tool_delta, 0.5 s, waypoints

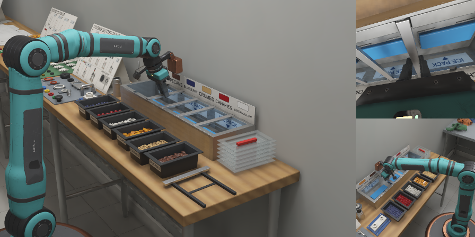R -61 680 1933, 28 94 19, -56 0 83, 19. Camera 782, 0 38 92, 100 1 0

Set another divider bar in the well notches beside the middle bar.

R502500505500500500515
